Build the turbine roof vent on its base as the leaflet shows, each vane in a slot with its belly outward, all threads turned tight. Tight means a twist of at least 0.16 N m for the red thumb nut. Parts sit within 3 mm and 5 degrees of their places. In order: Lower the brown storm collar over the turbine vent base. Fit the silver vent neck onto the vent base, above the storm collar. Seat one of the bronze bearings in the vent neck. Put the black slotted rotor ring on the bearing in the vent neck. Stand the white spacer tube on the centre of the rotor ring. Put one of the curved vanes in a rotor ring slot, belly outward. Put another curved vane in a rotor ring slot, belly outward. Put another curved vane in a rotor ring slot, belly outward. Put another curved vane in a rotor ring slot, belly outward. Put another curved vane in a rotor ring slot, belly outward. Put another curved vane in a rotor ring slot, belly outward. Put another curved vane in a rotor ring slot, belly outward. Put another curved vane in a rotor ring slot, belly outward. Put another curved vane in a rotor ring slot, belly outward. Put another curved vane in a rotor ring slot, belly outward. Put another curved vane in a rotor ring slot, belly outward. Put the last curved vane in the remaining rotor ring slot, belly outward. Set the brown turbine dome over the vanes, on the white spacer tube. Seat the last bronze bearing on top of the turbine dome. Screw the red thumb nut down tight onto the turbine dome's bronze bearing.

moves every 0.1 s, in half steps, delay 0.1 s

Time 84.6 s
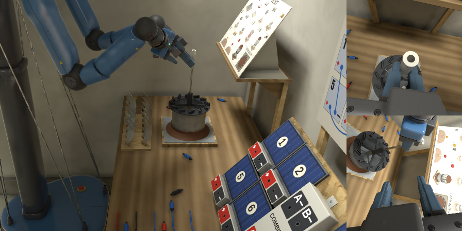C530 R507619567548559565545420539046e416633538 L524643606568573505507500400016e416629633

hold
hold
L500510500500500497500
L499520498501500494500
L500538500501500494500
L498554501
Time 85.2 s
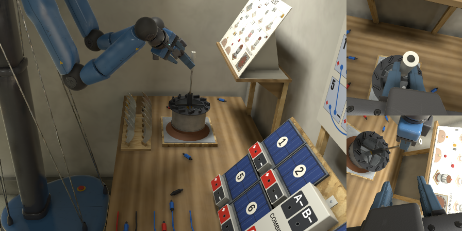C530 R507619567548559565545420539046e416633538 L524647606570571505507500400016e413630634

L500570500
L500576500
L500576500
L500572500
L500556500
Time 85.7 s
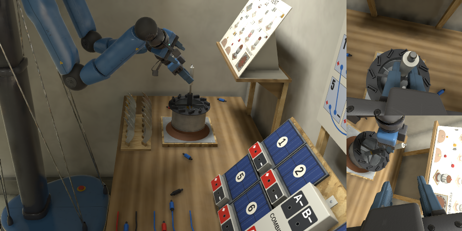C530 R507619566548559565545420539046e416633538 L524666606571571505507500400016e410632636

L500538500
L500520500
hold
hold
R500500500500500500469 L500500500500500500521
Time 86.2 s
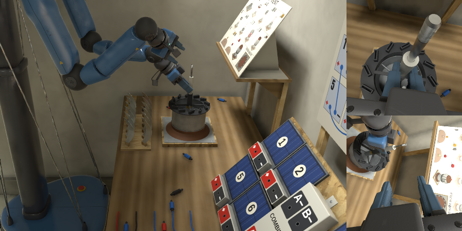C530 R507619566548559565545420539046e416633538 L524674606571571505507500400016e409632636

hold
hold
hold
hold
hold
R497502500501502502500 L497496500
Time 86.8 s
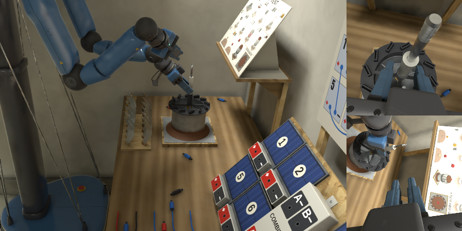C530 R507619566548559565545420539015e416633538 L524674606571571505507500400037e409632636

R487514500506512515500 L484482499
R476530501514526529500 L472468499
R464544502521538545500 L462454499
R454554502525548554500 L456444501502504499500
R451558501527552557500 L460442510507518500500
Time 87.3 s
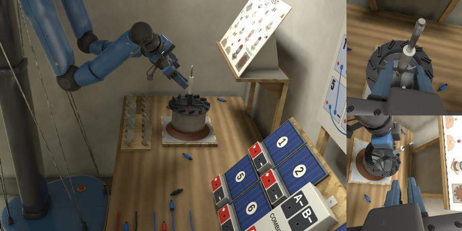C530 R500629567546564561576436511015e407636540 L516664606571570504505501400037e403635638

R453558500527552557500 L469444523514532499500
R454558499526554555500 L480446537520546497500
R454558502526554555500 L487448547525556497500
R454558502525556554500 L489448548528560494500
R454558502522558553500 L489450546528562491500
